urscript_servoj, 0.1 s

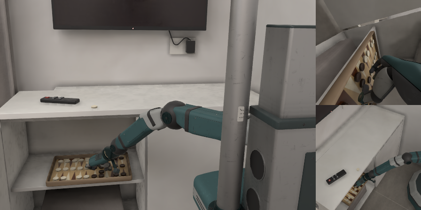R joints -38 81 49 -1 -52, 701 474 409, 59 -14 -80, 24 97 0, 24, tips 16 20 107, 16 75 108, 6 43 72. Torso joints 285. Camera -657 448 1091, 95 -17 -26, -17 -98 1
servoj([-0.6581, 1.4196, 0.8493, -0.0141, -0.8989])
rq_move(190)
set_thumb([0.016, 0.020, 0.107])
set_index([0.016, 0.075, 0.108])
set_middle([0.006, 0.043, 0.072])
set_torso([0.285])

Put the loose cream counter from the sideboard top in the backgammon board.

servoj([-0.6991, 1.2665, 1.1378, -0.1412, -0.9036])
rq_move(191)
set_index([0.017, 0.074, 0.108])
set_middle([0.006, 0.043, 0.073])
